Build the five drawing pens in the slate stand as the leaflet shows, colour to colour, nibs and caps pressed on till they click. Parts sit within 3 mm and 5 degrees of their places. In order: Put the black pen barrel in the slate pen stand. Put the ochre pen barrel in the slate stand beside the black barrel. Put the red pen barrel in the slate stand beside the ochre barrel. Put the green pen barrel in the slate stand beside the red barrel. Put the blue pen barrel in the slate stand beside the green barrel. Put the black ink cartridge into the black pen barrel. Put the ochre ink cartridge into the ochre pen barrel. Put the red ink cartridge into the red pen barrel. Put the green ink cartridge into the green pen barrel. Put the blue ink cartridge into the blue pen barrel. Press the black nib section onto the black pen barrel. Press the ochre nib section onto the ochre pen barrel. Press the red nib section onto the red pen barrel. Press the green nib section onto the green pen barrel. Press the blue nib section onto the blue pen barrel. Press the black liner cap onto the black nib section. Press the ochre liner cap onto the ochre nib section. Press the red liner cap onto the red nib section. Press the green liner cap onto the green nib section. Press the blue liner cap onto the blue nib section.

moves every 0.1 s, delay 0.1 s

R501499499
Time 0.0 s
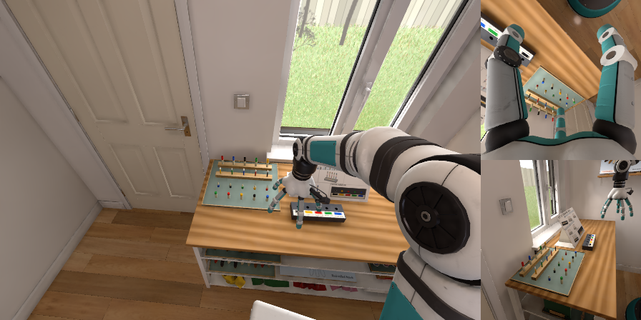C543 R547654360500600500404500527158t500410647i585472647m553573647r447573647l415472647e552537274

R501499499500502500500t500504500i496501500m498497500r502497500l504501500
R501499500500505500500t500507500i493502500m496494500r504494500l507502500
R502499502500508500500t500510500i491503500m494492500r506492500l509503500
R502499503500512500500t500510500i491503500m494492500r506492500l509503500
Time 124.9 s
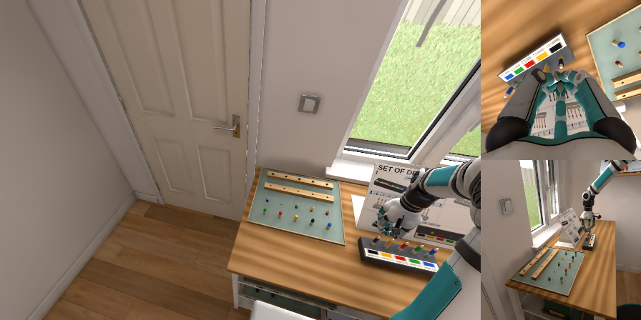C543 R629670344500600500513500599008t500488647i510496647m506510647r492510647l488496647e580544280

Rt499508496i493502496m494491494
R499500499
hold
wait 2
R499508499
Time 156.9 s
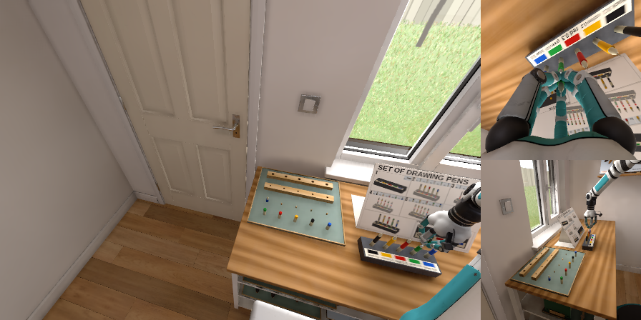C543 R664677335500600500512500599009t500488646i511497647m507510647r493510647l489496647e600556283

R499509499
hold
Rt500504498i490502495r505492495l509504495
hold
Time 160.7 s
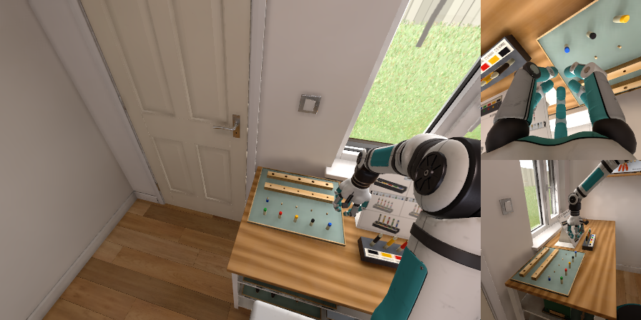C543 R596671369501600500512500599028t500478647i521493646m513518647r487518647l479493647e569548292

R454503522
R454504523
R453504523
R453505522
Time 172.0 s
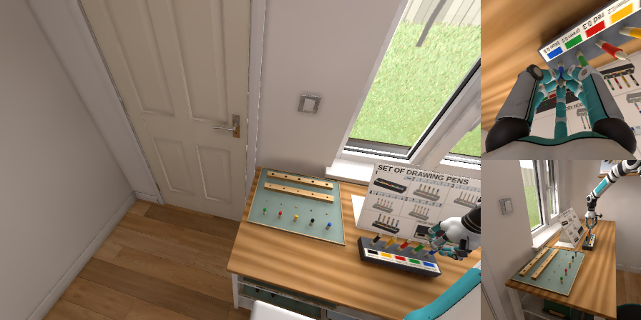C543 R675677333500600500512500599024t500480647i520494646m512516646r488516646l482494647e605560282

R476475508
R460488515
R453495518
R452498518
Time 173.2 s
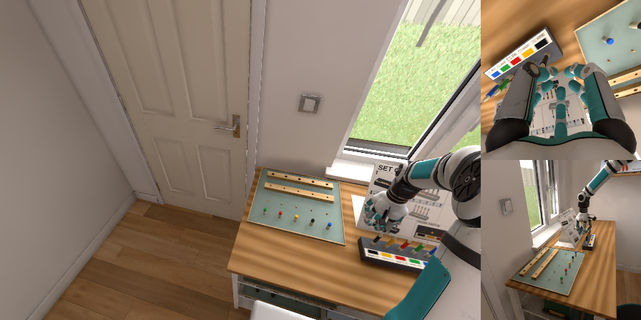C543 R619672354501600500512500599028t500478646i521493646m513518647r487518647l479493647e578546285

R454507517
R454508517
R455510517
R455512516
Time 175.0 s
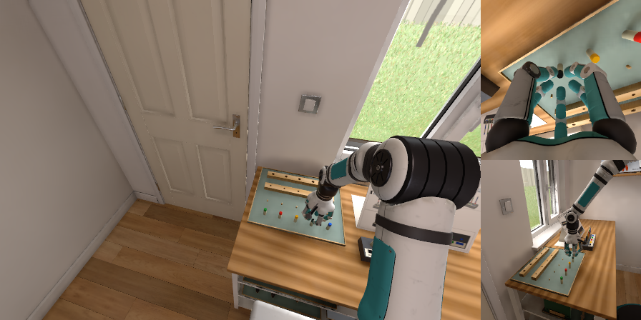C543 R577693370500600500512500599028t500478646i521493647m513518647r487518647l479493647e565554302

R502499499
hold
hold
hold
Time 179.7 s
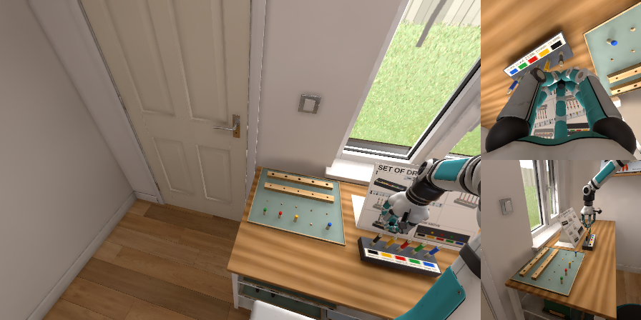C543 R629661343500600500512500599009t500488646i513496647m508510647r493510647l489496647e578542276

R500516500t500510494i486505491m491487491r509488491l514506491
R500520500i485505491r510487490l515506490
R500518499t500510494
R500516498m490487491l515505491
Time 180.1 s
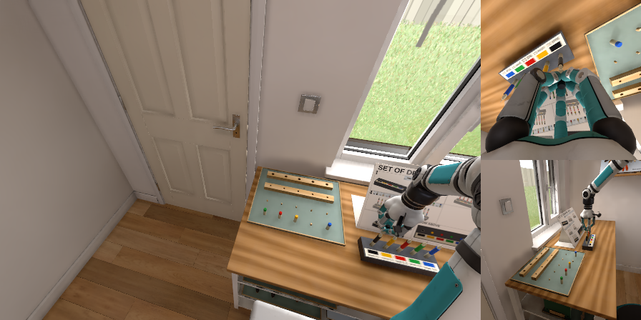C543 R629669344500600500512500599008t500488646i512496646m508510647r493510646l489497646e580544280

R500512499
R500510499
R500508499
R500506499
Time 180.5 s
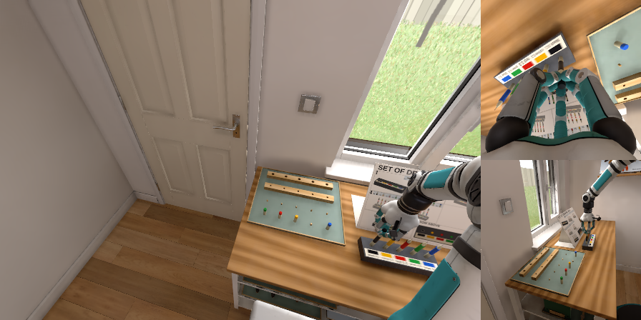C543 R629674344500600500512500599008t500488646i513496646m508510647r493510646l489497646e582546281

R499505498
R499505498
hold
Rm489487490r510489491l514504491
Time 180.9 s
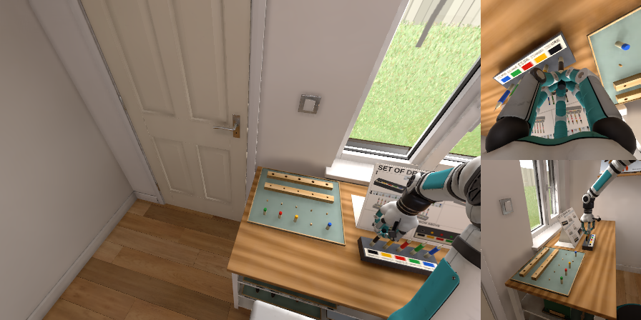C543 R630674344500600500512500599008t500488646i512496646m508510647r493509646l490497646e582546282

hold
Rt500507496i489503494m491490493r507491494l511503494
R499503498t500503499i496501498m497497498r502497498l504501498
R499502498t500500499i501500500m500501500r499500500l499500500
R500501499t500499500m501501500
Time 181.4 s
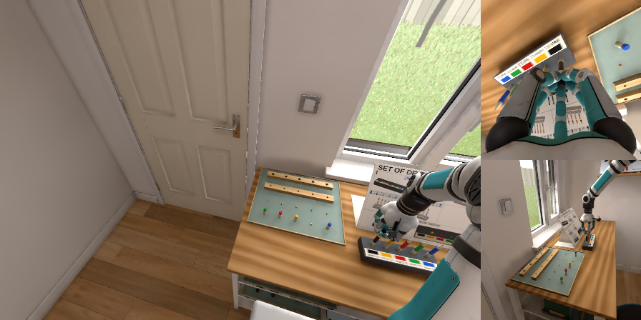C543 R629674344500600500512500599010t500488646i513496646m509510647r492510646l489497647e582546282

R500500499i501500500r500501500
R499499499t500499500m501501500r500501500l499500500
R499496498t500497500i503499500m502502500r498502500l497499500
R500490498t500492500i507498500m504506500r495506500l491497500
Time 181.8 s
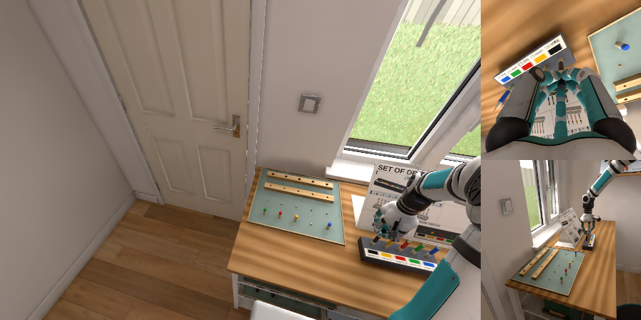C543 R629674344500600500512500599014t500485646i515495647m510512647r491512647l487496647e582546282

R498483499i507498500r495506500
R489478504i504499500m502504500r497505500
R478478510
R465486515
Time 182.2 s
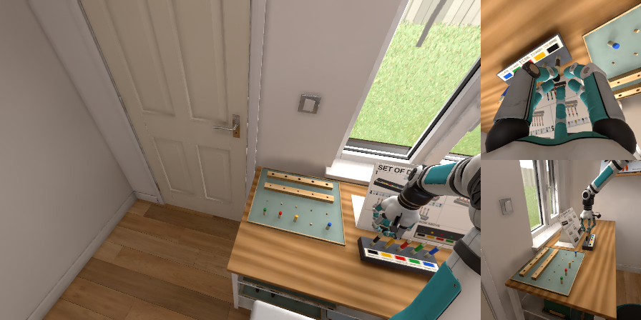C543 R624666346500600500512500599027t500479646i521494646m513517647r487518646l479494647e577543279

R456496519
R453501521
R452501521
R452503520
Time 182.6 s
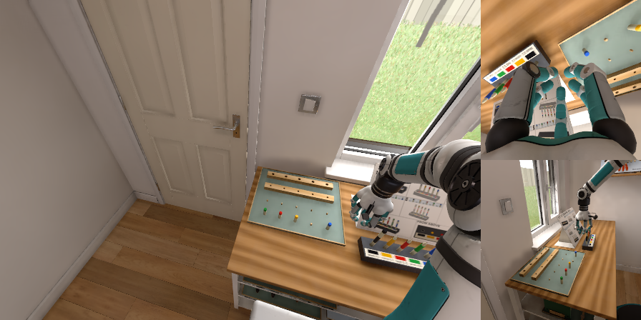C543 R604665355501600500512500599028t500478646i521494646m513517647r487518647l479493647e570542280

R453505520
R454508520
R454510520
R455514520
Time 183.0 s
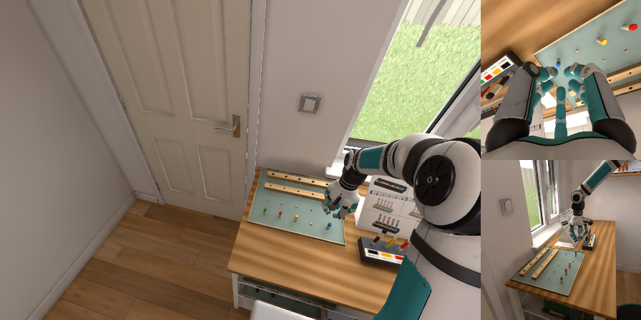C543 R583669364501600500512500599028t500478646i521494646m513518647r487518647l479493647e564543286

R457518519
R461525517
R465531515
R475534511
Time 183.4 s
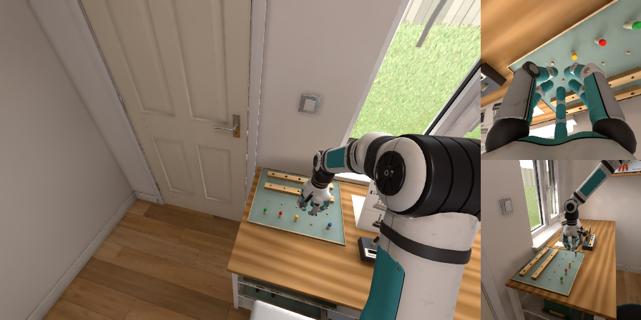C543 R565680372501600500512500599028t500478646i521494646m513518647r487518647l479493647e558549296

R485533506
R493526503
R498518500
R500508499
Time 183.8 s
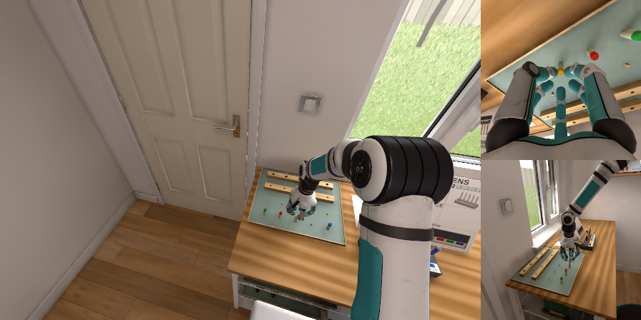C543 R561692374500600500512500599028t500478646i521494646m513518647r487518647l479493647e557555304

hold
hold
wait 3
R502499498
hold
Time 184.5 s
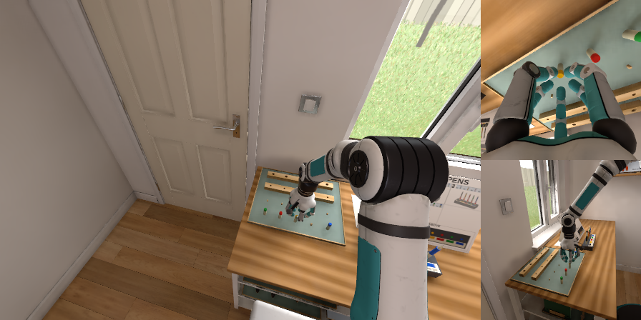C543 R561693374500600500512500599028t500478646i521494646m513518647r487518647l479493647e557555304

R501499499
hold
hold
R500508499t500502501i497501500m497497500r502497500l504501500
R500517499t500504501i495501500m496496500r503496500l505501500
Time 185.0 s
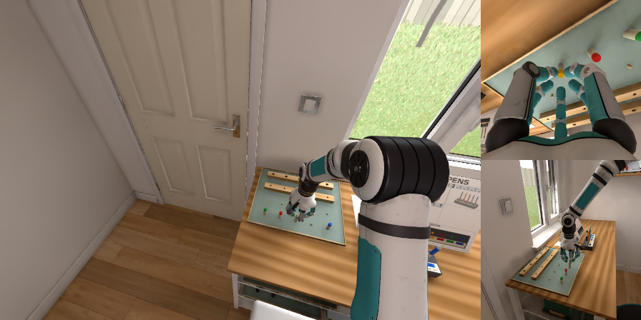C543 R561693374500600500512500599028t500478646i521494646m513518647r487518647l479493647e557555304

R500518499t500504500m496495500r503496500l505501500
R500513499t500506500i495501500m496495500r503496500l506502500
R500506498t500505500i495502500m496495500r503496500l505502500
Rt500505500i495502500m496495499r503496500l506502499
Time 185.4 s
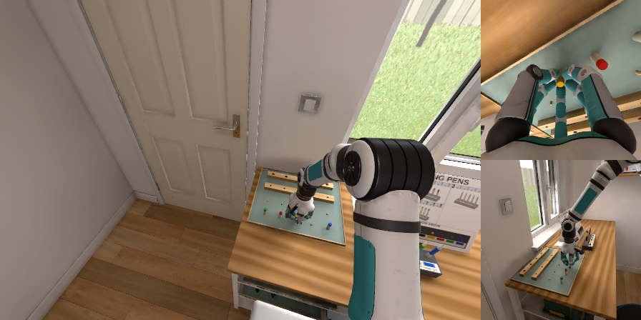C543 R561700374500600500512500599015t500484647i515495647m509512647r490513647l485495647e557559308

Rt500506500i495502500m496494499r503495500l506502499
Rt500501499i494502499m499498498r501499499l501500499
Rt500504498i495501497m496494496r503495497l506502497
Rt500507495i491503494m493490493r506491494l511504494
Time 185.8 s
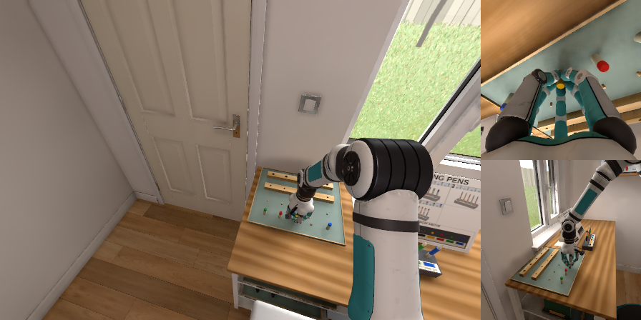C543 R561700374500600500512500599011t500487648i512496648m507511648r492511648l487496648e557559308

Rt500510494i488504492m491488491r508489492l515505491
R501499499
R501497499t500508495i489503493m492489492r507490493l512504492
R501490499t500507496i490502494m493490493r506491494l511504493
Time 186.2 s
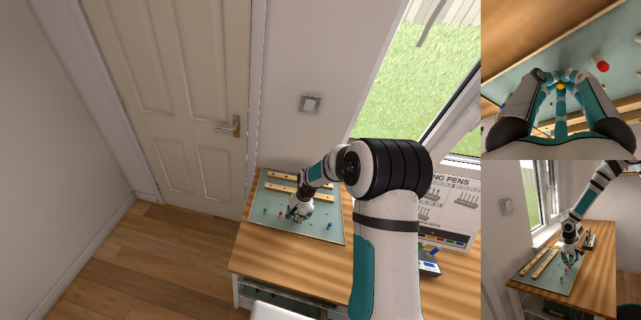C543 R561700374500600500512500599009t500488647i511497647m507510647r493511646l488496647e557559308

R501480499i491502495m493491494r505492495l510504494
R504469497i492502495
R508461495t500507497m494492495r504493496l509504495
R517457492500501500500t500506497i492501496
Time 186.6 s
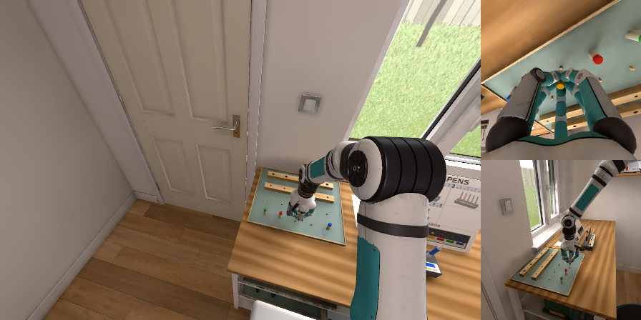C543 R562690373500600500512500599009t500487647i512497646m507510647r493511647l488496647e558553301

R526458488
R534463485m494492495
R539469483
R543475481
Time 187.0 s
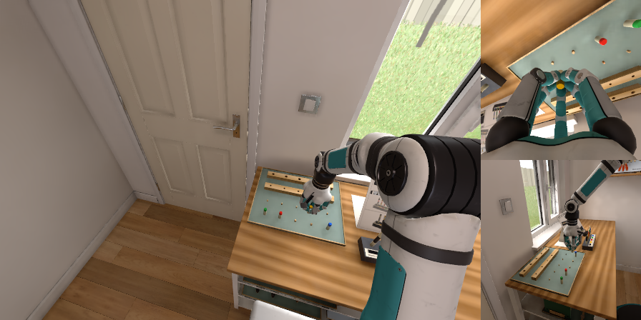C543 R572675369500600501513499599009t500487647i512496647m507510647r493511647l488496647e561546292

R545480479l508504495
R547484479r503493496
R548487479m494493495
R548490479
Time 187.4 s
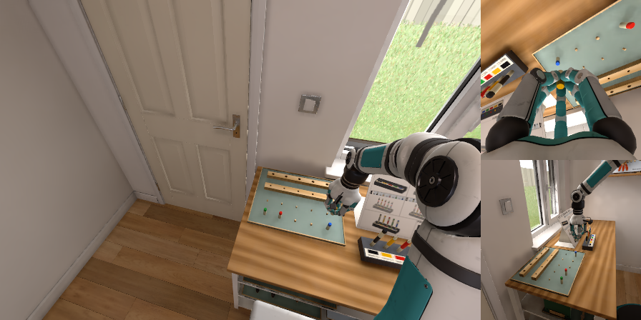C543 R591665361500600501513499599009t500487647i512496647m507510647r493511647l487496647e566542283

R548492479
R548493479
R549494478
R549497478
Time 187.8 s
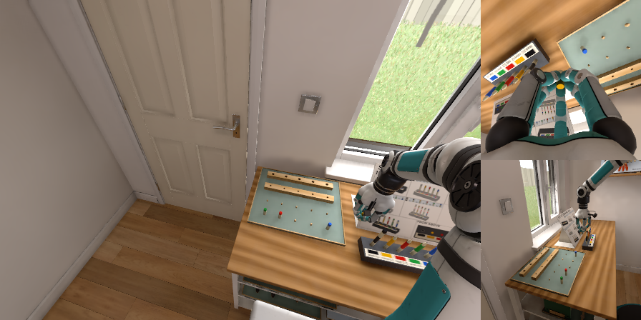C543 R613662353500600500513500599009t500487647i511496646m507510647r492511647l487496647e572541279

R547498479
R542498481
R535499484
R525499488
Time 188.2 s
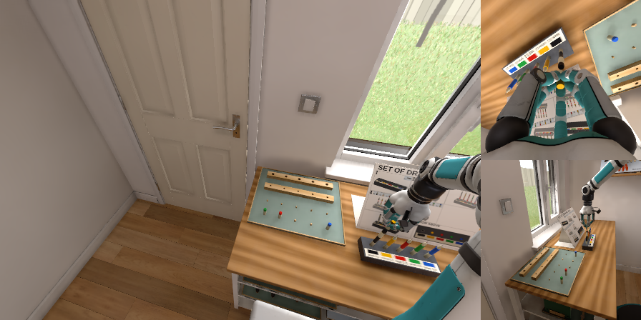C543 R633661344499600500513500599009t500487647i511496646m507510647r492511647l487496647e579543277

R516500492
R507499496
hold
hold
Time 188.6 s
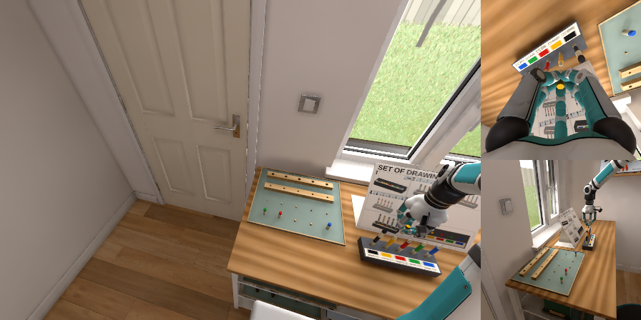C543 R641661341500600500513500599009t500487647i511496646m507510647r492511647l487496647e583544277

hold
R500500499
hold
hold
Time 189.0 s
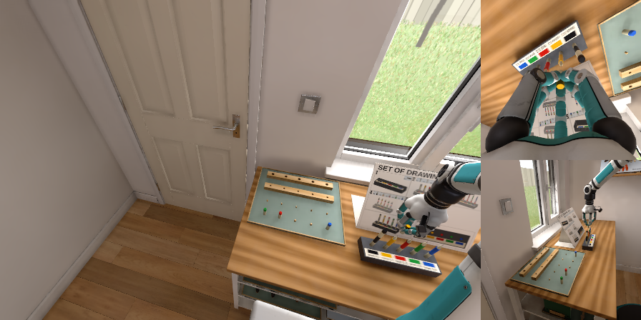C543 R641661341500600500513500599009t500487647i511496646m507510647r492511647l487496647e583544277

R499500499
hold
hold
hold
R500507500t500509495i489503494m492489493r507489493l513505493
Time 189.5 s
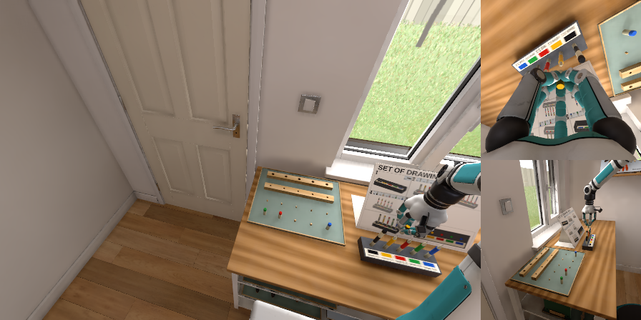C543 R641661341500600500513500599009t500487647i511496646m507510647r492511647l487496647e583544277

R499516500t500511493i486504491m490487490r509487490l516506490
R499520500
R500519500i486503491
R500515499r508487491
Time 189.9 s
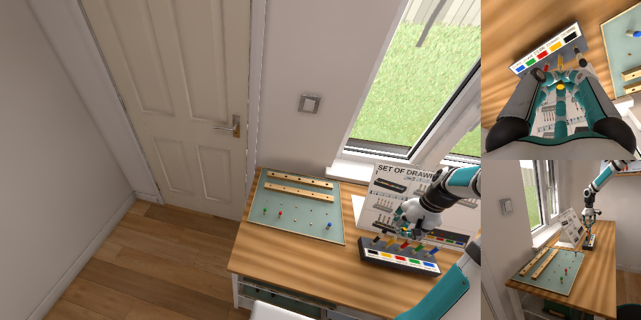C543 R641668341500600500513500599008t500487646i511497646m506509647r493510646l488496647e585547280

R500513498
R500510499
R500508499
R499506499
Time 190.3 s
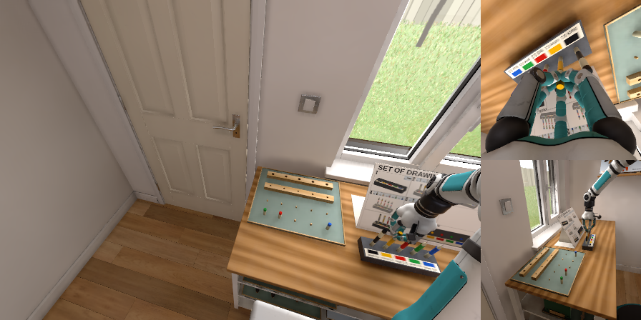C543 R641674341500600500513500599008t500487646i511497646m506509647r493510646l488496647e587548282

R499506499
hold
hold
hold
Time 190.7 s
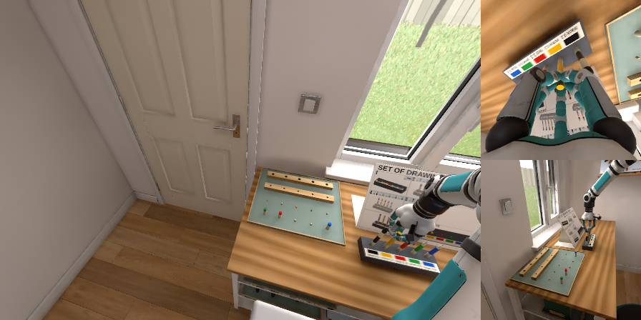C543 R641675342500600500513500599008t500488646i511497646m506509647r493510646l488496647e588548283

R499504498t500506497i493501496m495494496r504493496l508503495
R499502498t500500501i499500500m500499500r500499500l501500500
R500502499t500499500i501500500m500501500r500501500l499500500
R500501499r500501500
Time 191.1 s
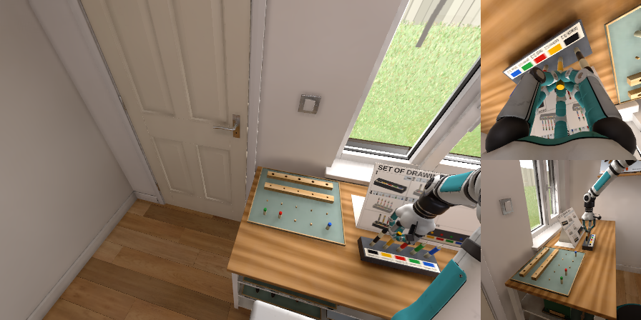C543 R641674341500600500513500599010t500486647i512496646m507510647r492511647l487495647e587548282

R500500499t500499499i501500499m500501499r500501499l499500499
R500497499m501501499r499501499
R499490499t500495500i505498500m503504500r497504500l495499500
R498481499t500492500i508497501m506508500r495506500l492498500
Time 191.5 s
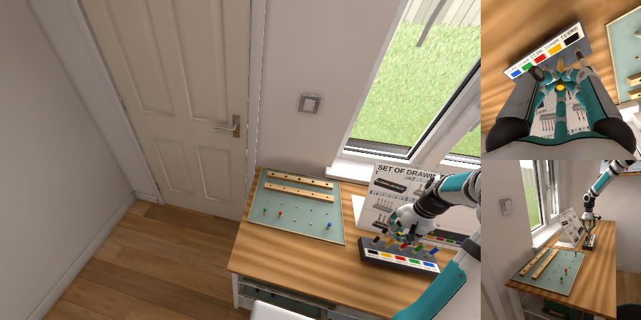C543 R641674341500600500513500599013t500485646i513496646m508511647r492512646l486495646e587548282

R489477502t500494500m505506500l494498500
R479477507
R465485513
R453494518
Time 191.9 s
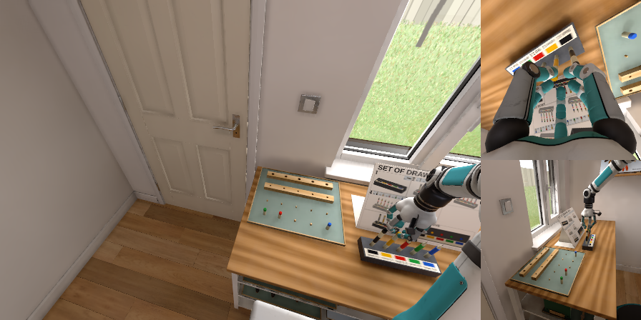C543 R634665344500600500513500599028t500478646i521493647m513518646r487518646l479493646e580544279

R449499520
R449500519
R449501519
R449502519
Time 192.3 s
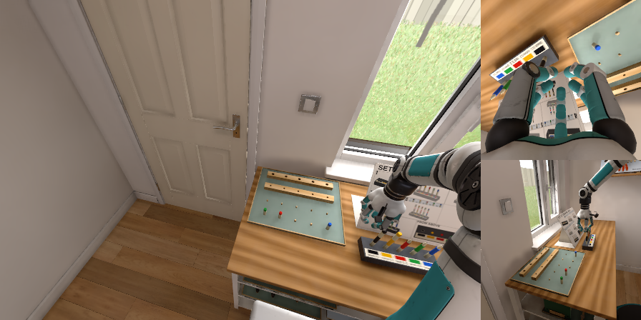C543 R612664352501600500513500599028t500478646i521493647m513518646r487518646l479493646e571542280

R450503519
R450504519
R450505519
R450506519
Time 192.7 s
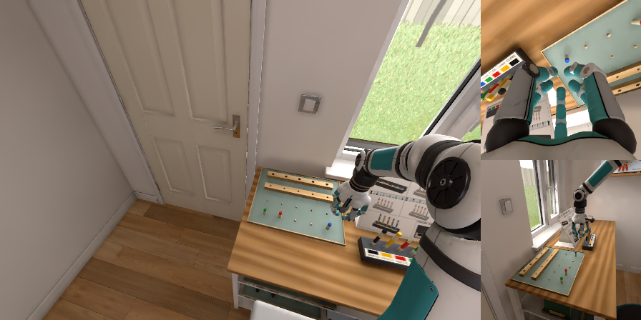C543 R589666361501600500513500599028t500478646i521493647m513518646r487518646l479493646e564542284

R451509519
R451511519
R452513518
R453517517
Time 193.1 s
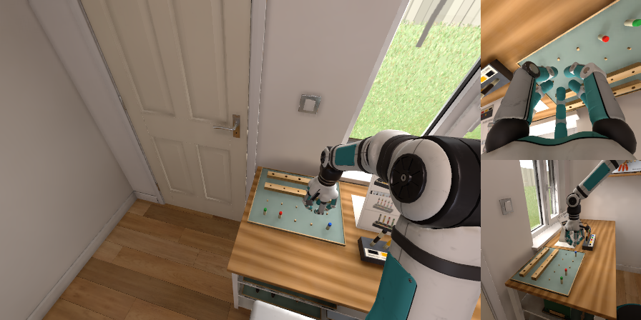C543 R567671369501600500513500599028t500478646i521493647m513518646r487518646l479493646e558545291

R456523517
R460528516
R469531511
R480532507
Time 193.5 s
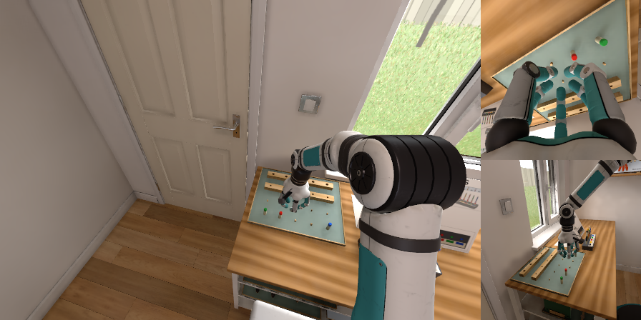C543 R548682377501600500513500599028t500478646i521493647m513518646r487518646l479493646e551553301

R490526503
R497518501
R500509499
hold
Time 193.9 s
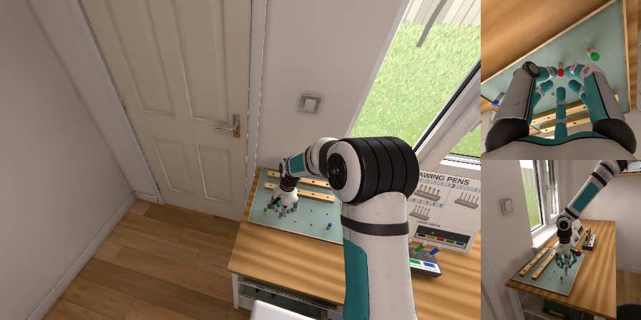C543 R544692378500600500513500599028t500478646i521493647m513518646r487518646l479493646e549557306

hold
hold
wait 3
R501498499
hold
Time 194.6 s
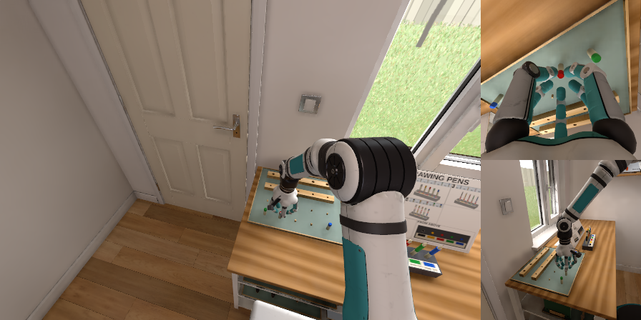C543 R544693378500600500513500599028t500478646i521493647m513518646r487518646l479493646e549558306

hold
hold
R500508499t500503500i497501500m498497500r501498500l503501500
R500516499t500504500i495501500m497496500r502497500l504502500
R500517499t500504500i495502500m497496500l504502500
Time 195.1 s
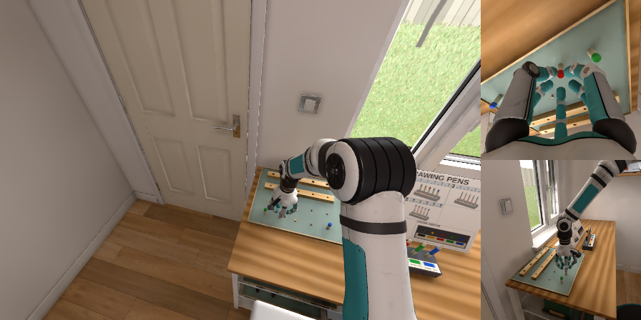C543 R544695378500600500513500599026t500480646i520494647m512517647r487517646l480493646e549560308

R501513499t500504500i495502500m497496500r502497500l505502500
R501507498t500504500i495502500m497496500r502497500l505501500
Rt500504501i495502500m497496500r502497501l505501500
Rt500504501i494502500m497496500r503496501l505501500
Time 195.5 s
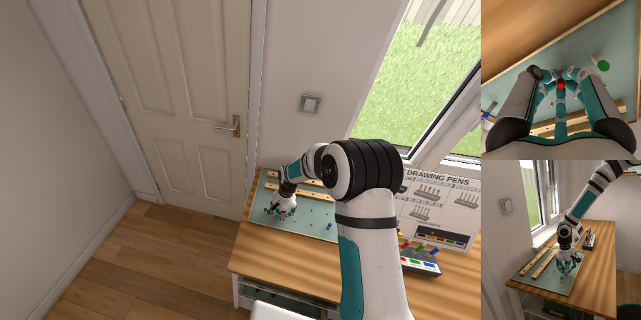C543 R544700378500600500513500599017t500484646i515495647m509513647r489515646l485495647e549561310

Rt500505500i494502500m497495500r503496500l505502500
Rt500502499i499500499m499499499r504495499l500500499
Rt500503498i494501496m497496497r503496497l505502497
Rt500507496i489503494m494492494r505493495l510503494
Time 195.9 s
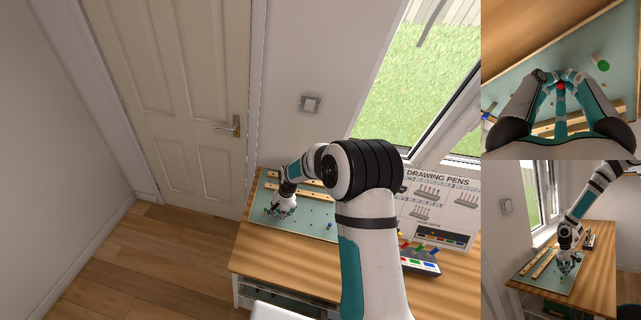C543 R544700378500600500513500599011t500487647i512496648m508511648r492512648l486496648e549561310

Rt500510494i485505491m492489492r507490492l514504492
R500497499
R500489499t500508496i488504493m493490494r506491494l512504494
R502479499i489503494m494491495l511504494
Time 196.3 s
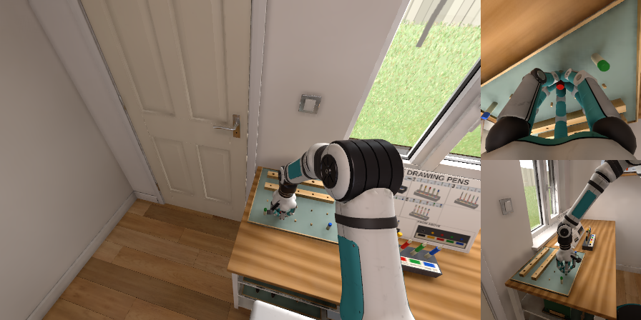C543 R544699378500600500513500599009t500488646i511497647m507510647r492511647l487496647e549560309

R506468497t500507497r505492495l511503494
R511461494i490502494m494492494l510503494
R521459490
R532460487m495492495r504493496l510503495
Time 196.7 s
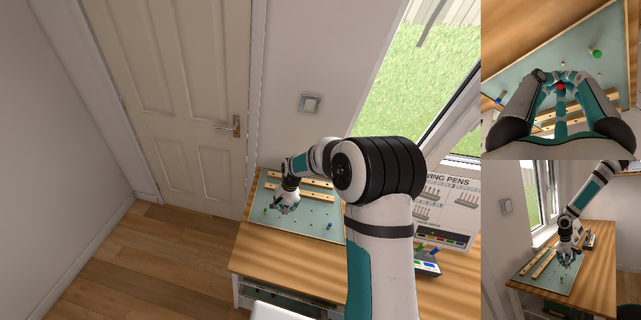C543 R546687377500600500513500599009t500488647i511497647m507510647r492511647l487496647e551554303

R539466484t500507496i490502495
R543472483
R546478482
R548481481
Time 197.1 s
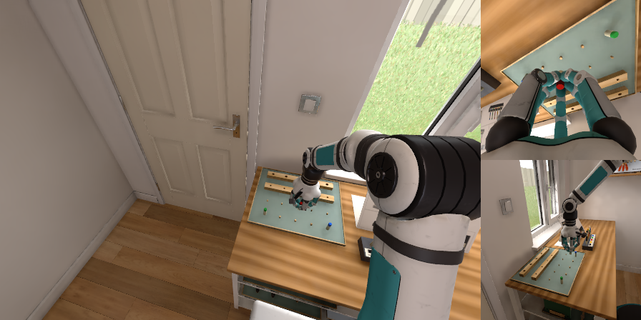C543 R565671371500600501513499599009t500488647i511497647m507510647r492511647l487496647e559545289

R550484480m495493495
R550487480
R550490480
R550491480
